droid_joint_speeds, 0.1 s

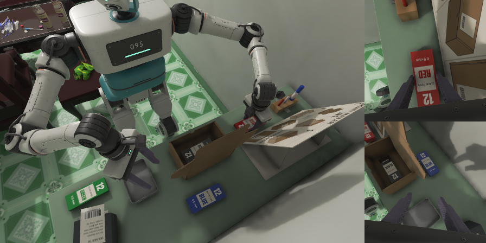R joints 71 38 -48 101 -104 97 7, 536 -143 183, 29 30 -91, 72 -69 0, 72. L joints 77 56 -82 89 -106 92 119, 500 384 23, 1 18 -98, 100 -7 0, 57. Torso joints 289. Base. Camera 720 -167 792, -43 29 -86, 50 87 5

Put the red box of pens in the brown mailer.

[0.00, 0.00, 0.00, 0.00, 0.00, 0.00, 0.00, 0.44, 0.25, 0.05, 0.15, 0.35, 0.17, 0.43, 0.22, 0.58, 0.000, 0.000, 0.000, 0.00]
